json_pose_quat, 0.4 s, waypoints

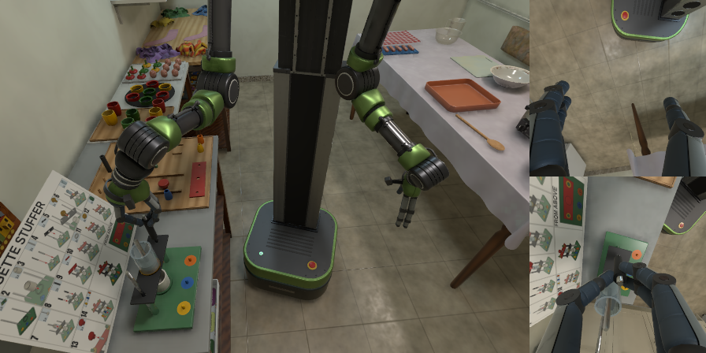R 561 -302 223, -4 -1 -100, -63 78 2, 5, tips 0 -12 145, 12 11 147, -12 11 146. L 170 390 24, 0 0 -100, -100 0 0, 126, tips 0 75 145, 12 -74 147, -12 -74 147. Base. Camera 906 117 809, -68 -20 -70, -26 96 -2
{"right": {"position": [0.561, -0.302, 0.223], "rotation": [0.022, 0.332, -0.943, -0.003], "gripper": 0.005, "thumb": [0.000, -0.012, 0.145], "index": [0.012, 0.011, 0.147], "middle": [-0.012, 0.011, 0.146]}, "left": {"position": [0.170, 0.390, 0.024], "rotation": [0.000, 0.708, -0.706, 0.001], "gripper": 0.126, "thumb": [0.000, 0.075, 0.145], "index": [0.012, -0.074, 0.147], "middle": [-0.012, -0.074, 0.147]}, "base": [0.000, 0.000, 0.000]}

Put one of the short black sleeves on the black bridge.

{"right": {"position": [0.561, -0.302, 0.201], "rotation": [0.019, 0.332, -0.943, -0.002], "gripper": 0.000, "thumb": [0.000, 0.001, 0.140], "index": [0.012, -0.001, 0.142], "middle": [-0.012, 0.001, 0.142]}}
